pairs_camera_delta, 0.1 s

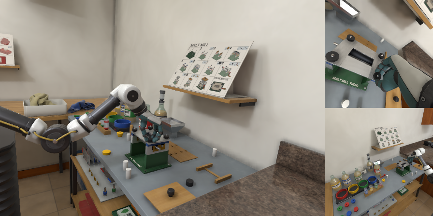R -55 131 878, -9 97 22, 89 -3 46, 15, tips 9 32 123, 22 62 125, 4 62 125, -13 58 122, -28 60 109. Base. Camera 471, 8 -97 -22

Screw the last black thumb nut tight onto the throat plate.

position x=+2 y=+0 z=+0 rotation rx=-1.4 ry=+10.2 rz=+2.4 grip=-15 thumb thumb_x=+13 thumb_y=+38 thumb_z=-20 index index_x=-2 index_y=-22 index_z=-9 middle middle_x=+0 middle_y=-13 middle_z=-5 ring ring_x=+0 ring_y=+0 ring_z=+0 little little_x=+0 little_y=+0 little_z=+0 | base forward=+0 left=+0 turn_left=+0.0
